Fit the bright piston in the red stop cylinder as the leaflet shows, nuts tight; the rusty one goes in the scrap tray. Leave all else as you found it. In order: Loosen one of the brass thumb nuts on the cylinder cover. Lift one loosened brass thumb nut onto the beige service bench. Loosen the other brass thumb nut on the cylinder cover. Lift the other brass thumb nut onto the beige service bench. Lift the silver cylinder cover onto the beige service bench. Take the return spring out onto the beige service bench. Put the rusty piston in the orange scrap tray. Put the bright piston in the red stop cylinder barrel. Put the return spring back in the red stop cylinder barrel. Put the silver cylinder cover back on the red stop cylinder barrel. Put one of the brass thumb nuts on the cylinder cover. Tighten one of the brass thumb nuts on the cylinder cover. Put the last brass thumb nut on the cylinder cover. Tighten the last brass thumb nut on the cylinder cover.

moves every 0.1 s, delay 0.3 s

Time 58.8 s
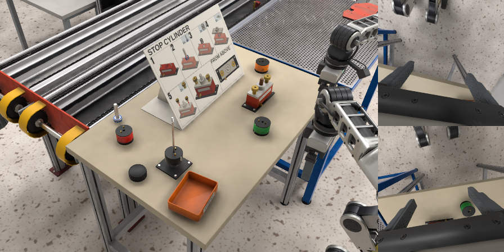C543 R605685477500600500442500419110e664641517 L581689414500600500442500418110e591630342

hold
B501500497
B504500489
B509500477
B514500466
B518499456
R500500501 L500500501 B521499447
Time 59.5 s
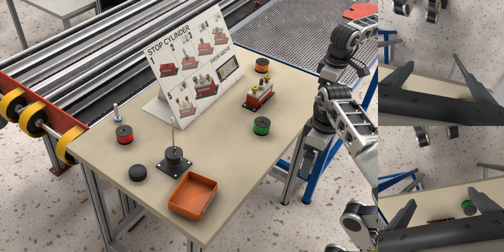C543 R606685481500600500439500421110e666641518 L580689418500600501439501420110e587630347

R501500501 B524499438
L500500501 B526498432
B528498428
R501500501 B529498425
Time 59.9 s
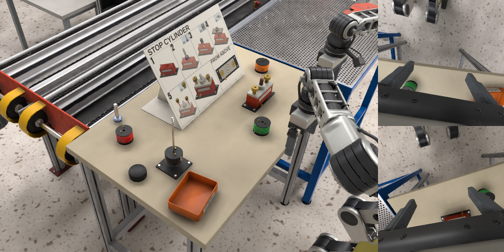C543 R611685498500600500427500431110e677641525 L575689440500600500428500431110e571630369

B530498423
B530498423
B529498426
B527498430
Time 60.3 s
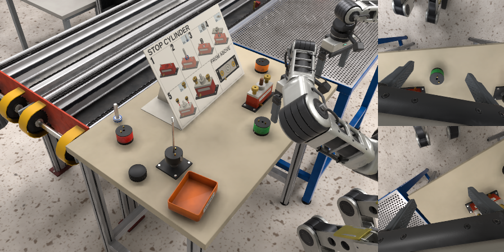C543 R623685521500600500414500450110e693641532 L575689473500600500414500449110e554630404

B525498435
B523498441
B520499450
R499500500 B516500459
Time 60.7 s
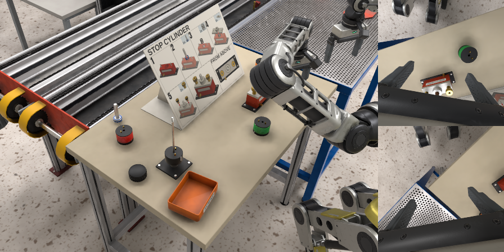C543 R639685539500600500405500470110e710641535 L581689503500600500405500469110e546630440

B511500470
B507500481
R500500499 L500500499 B503500492
R499500499 L499500499
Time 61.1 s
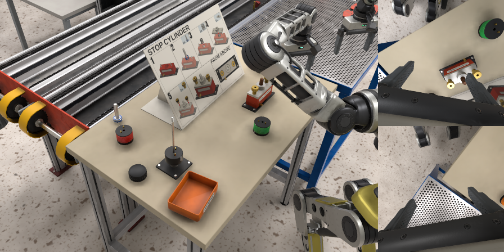C543 R650685549500600500401500483110e720641535 L589689521500600500402500483110e545630462

hold
hold
hold
L492500498500522500492
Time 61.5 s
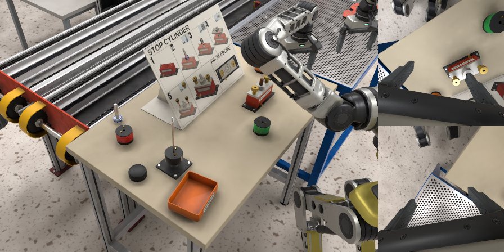C543 R651685549500600500401500484110e721641535 L589689521500600500401500483110e545630464

L484500495500545500483
L480500494499553500500
L480500494500555501491
L480500494500556500500
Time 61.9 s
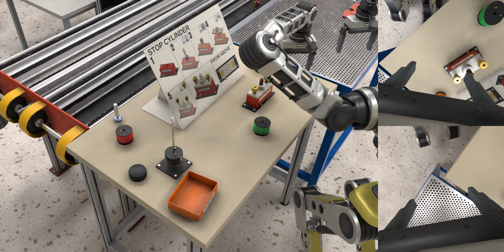C543 R651685549500600500401500484110e721641535 L585689520501600500404501527093e542634463

L480500493500556500491
L480500494500556500500e489522493
L480500494500556501491e490522494
L480500494500556501500
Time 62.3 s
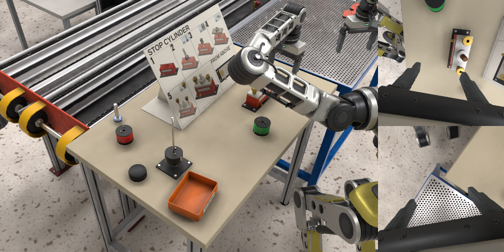C543 R651685549500600500401500484110e721641535 L577689518501600500447500585075e536644459

L480499494500556500491
L480500494499556500500
L480500494500556501491
L480500494500556501500
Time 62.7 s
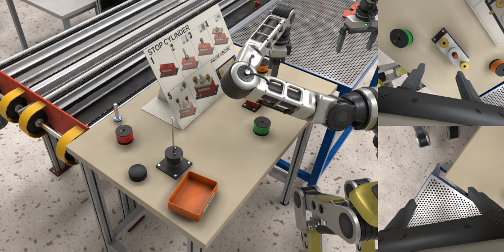C543 R651685549500600500401500484110e721641535 L568689515501600500529499596057e532653456

L480501495500554500494
L483506495500547500500
L487510496500538500500
L493507498500522500500
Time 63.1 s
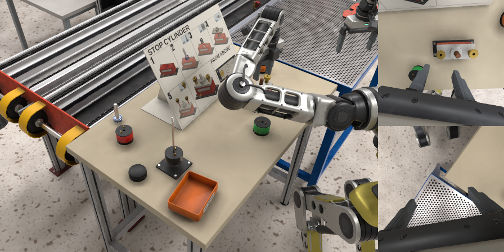C543 R651685549500600500401500484110e721641535 L559689513500600500591500542042e530659452

hold
hold
hold
L503508506500505501500
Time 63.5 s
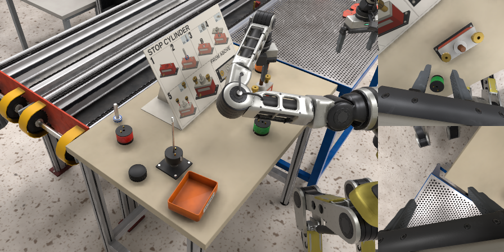C543 R651685549500600500401500484110e721641535 L555692512501600500600499508042e529663450

L505516511500509501500
L505522511499508500500
L504524508500506500500e499505504
L502521504e498509500
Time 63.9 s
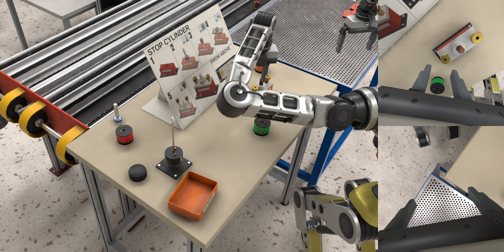C543 R651685549500600500401500484110e721641535 L557696515500600500600500499042e529662451

L501516501
L500509500
hold
hold
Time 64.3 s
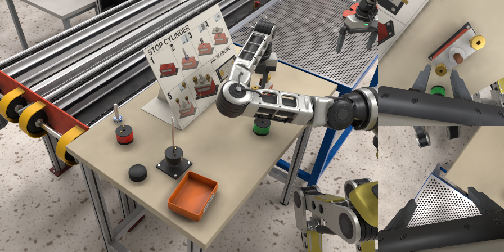C543 R651685549500600500401500484110e721641535 L558705516499600500600500495042e529664452

L500499500500500500460
L500500500500500500460
L500500500500500500460
L500500500500500500490
L500500500500500500490
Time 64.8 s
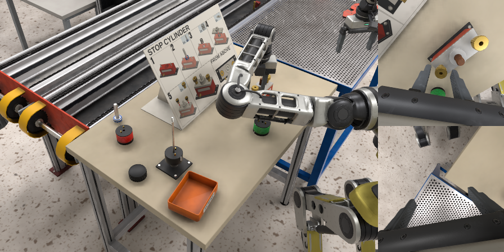C543 R651685549500600500401500484110e721641535 L558705516500600500600500495027e529665452

L500500500500500500490
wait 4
L500500500500477500500
L500500500500454500500
L500500500500446500500
L500500500500445500500
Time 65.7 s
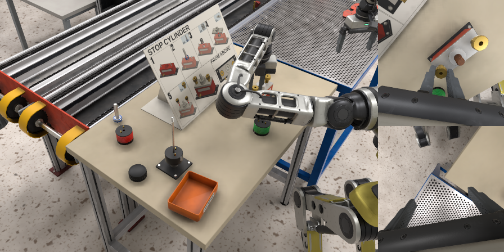C543 R651685549500600500401500484110e721641535 L558705516500600500600500509024e529665452

L500500500501445500500
L500500500501445500500e500502500
L500500500500445500500
L500500500500445500500
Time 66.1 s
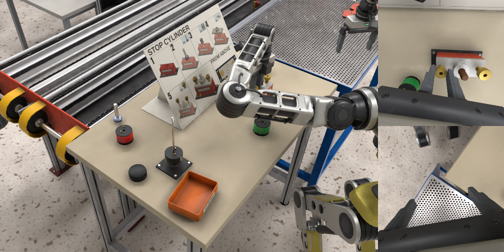C543 R651685549500600500401500484110e721641535 L558705516500600500560500580024e529664452

L500500500500445500500
L500500500500445500500
L500500500501445501500e500502501
L500500500501445501500
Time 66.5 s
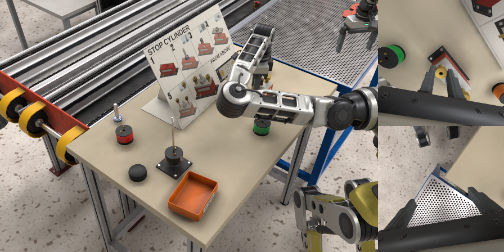C543 R651685549500600500401500484110e721641535 L558705516500600500481500598024e529664452

L500500500501445500500
L500500501501445500500
L500500501500445500500
L500500501500445500500
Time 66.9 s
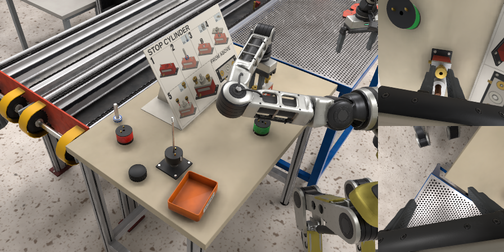C543 R651685549500600500401500484110e721641535 L558705516500600500409500542024e529664452

L500500500501445501500e500502501
L499500500501445501500
L499500500500445500500
L499500501500445500500
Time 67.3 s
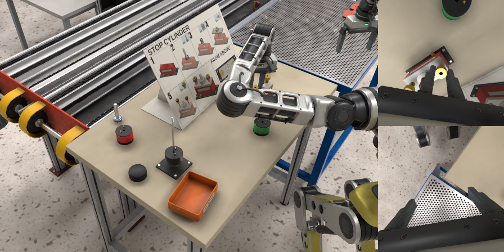C543 R651685549500600500401500484110e721641535 L558705516500600500408500461024e529663452

L500500501500445501500
L499500501500445501500
L499499500501445501500e500501500
L499499500501445501500
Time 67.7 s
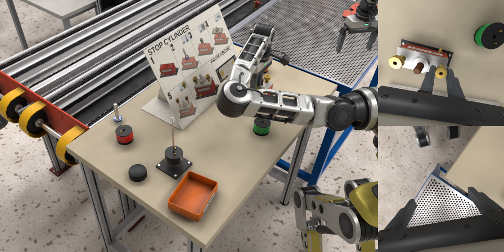C543 R651685549500600500401500484110e721641535 L558705516500600500467500406024e529662452

L499499500500445500500
L499499500500449500500
L499499500500468501500
L499499500500488501500
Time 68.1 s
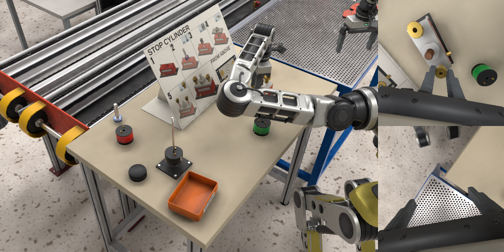C543 R651685549500600500401500484110e721641535 L558705516500600500539500408024e529662451

hold
hold
L499500500500501500510
L499500500500501500508
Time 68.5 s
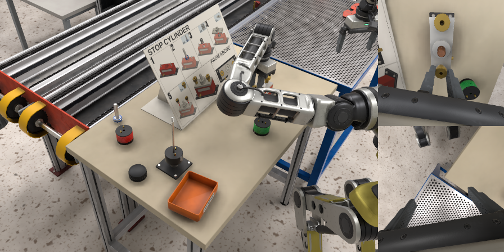C543 R651685549500600500401500484110e721641535 L558705516500600500564500423024e529662451

hold
hold
L500499500500504501500
L500500500500523500500
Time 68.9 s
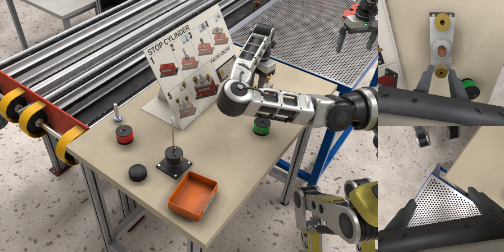C543 R651685549500600500401500484110e721641535 L557705516500600500563499423032e529662451

L501500500500544500500e499504501
L500500500500553500500
L500500500500555500500
L500500500500555500500
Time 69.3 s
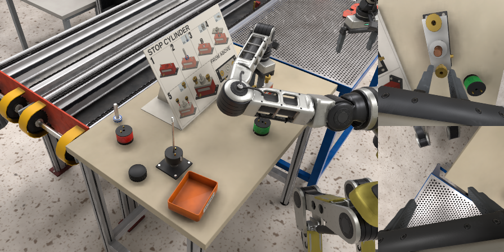C543 R651685549500600500401500484110e721641535 L558704516500600500523500403032e529662452

L500501500499555500500
L500501500499555500500
L500500500499555500500
L500500500500555500500e499505500
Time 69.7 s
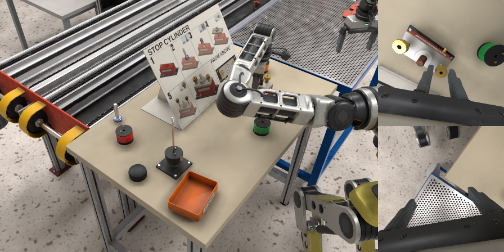C543 R651685549500600500401500484110e721641535 L557705516499600500452500412032e529663452

L500500500500555499500
L500500499499555500500
L500499500499555500500
L501500500500555500500
